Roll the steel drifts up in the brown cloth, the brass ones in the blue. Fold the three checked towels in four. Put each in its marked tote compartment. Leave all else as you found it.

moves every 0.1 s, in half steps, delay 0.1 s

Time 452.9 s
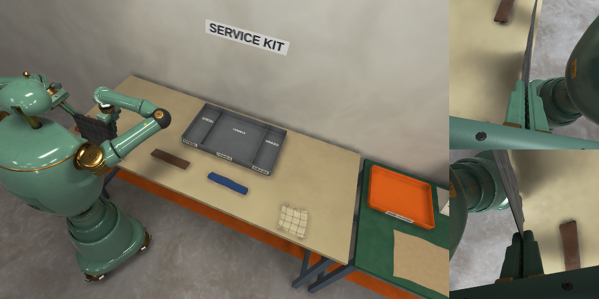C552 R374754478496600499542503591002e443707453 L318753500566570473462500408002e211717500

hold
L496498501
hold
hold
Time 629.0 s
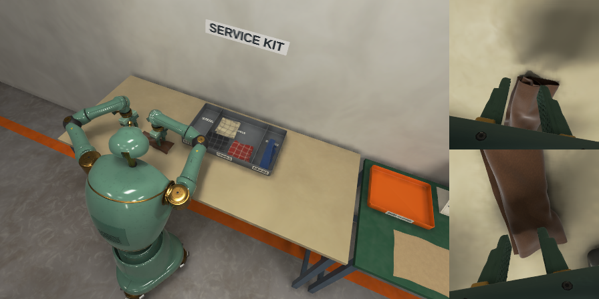C552 R424809503500600501550499587035e486765468 L380810523516598491550500587036e306772501

R507500469 L510504489507500509500
R502500488 L503502496503500505497
L498500500500500500500
hold
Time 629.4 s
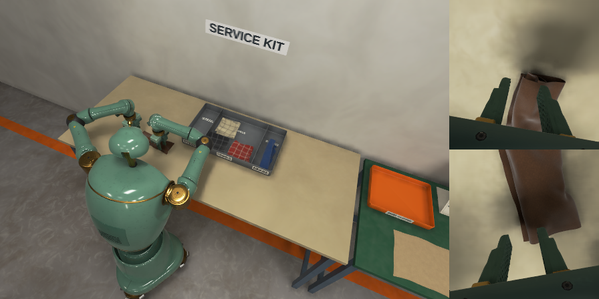C552 R426810496500600501550499587035e491765467 L383811521509599495550500587035e310771504

L500498498
hold
hold
hold
R500508486500500500496 L499508484503500505497
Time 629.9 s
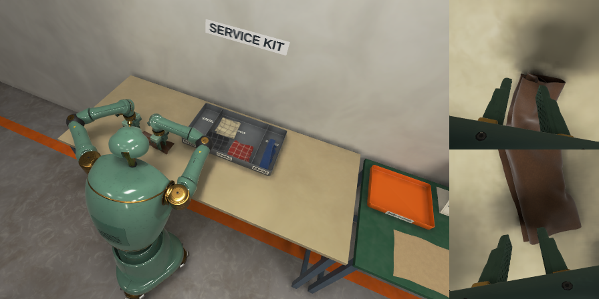C552 R426810496500600500550500587035e491765467 L383811521510599495550500587033e310771503

R498518473500500500492 L499516469506500511493
R499522469 L500518464506500513500
R500522472 L499518465506500511500
R499520482 L499518480
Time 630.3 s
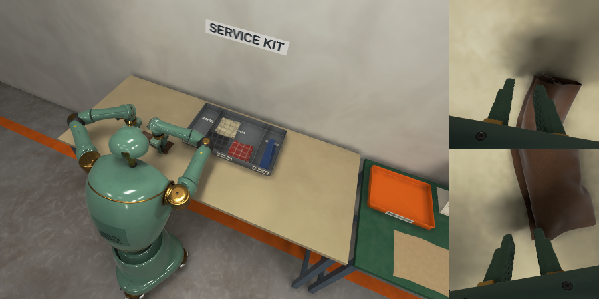C552 R426814491500600500550500587027e492766467 L383815515502600499550500587026e310771504

R499518494 L499518492
R500518500 L500518498
R502516500 L500516500
R503510505 L503508507
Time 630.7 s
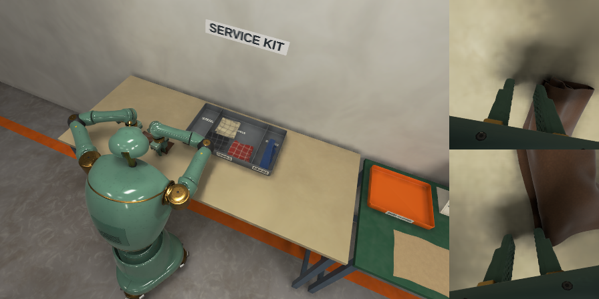C552 R426818490500600500550500587027e493770467 L382819514501600500550500587026e311772504

R506506511 L508504513
R508502513 L510502514
R508502513 L510502514
R506500511 L508502515
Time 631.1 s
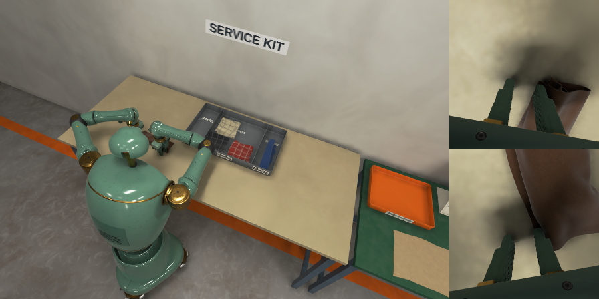C552 R427819493500600500550500587027e494771467 L384820516501600499550500587026e312773505

R506500511 L508502513
R505500507 L505500509
hold
hold
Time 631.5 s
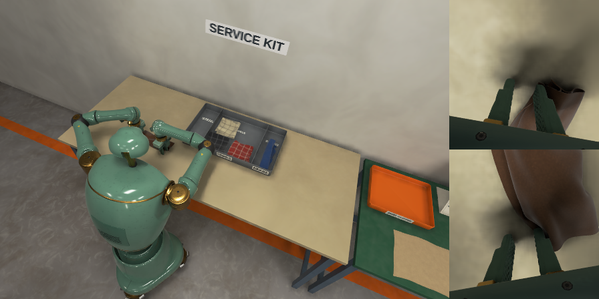C552 R428820495500600500550500587027e494772466 L385821519501600499550500587026e314774506

hold
R500502500 L500502498
R500504500 L500504500
R500506500 L500506500
R500506500 L500506498
